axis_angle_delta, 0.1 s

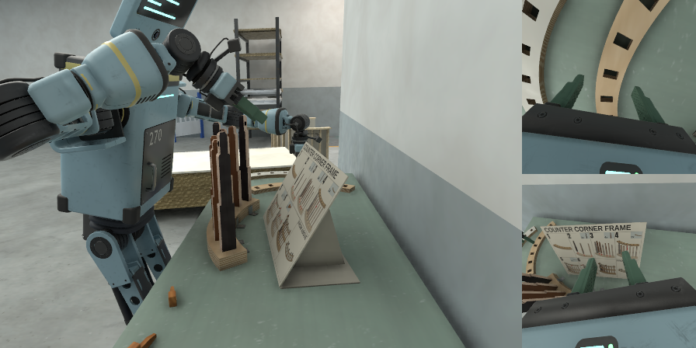R 436 -296 390, 70 32 -64, 42 -91 0, 44. L 543 391 78, 0 1 -100, 9 -100 -1, 82. Base. Camera 519 -1052 471, -10 96 -27, 100 9 -2

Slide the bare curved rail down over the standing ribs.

right position: 0.0 0.0 0.0
left position: 0.1 -0.1 -1.0; rotation: 0.58 -0.79 0.17 0.2
base: 0.0 0.0 0.0
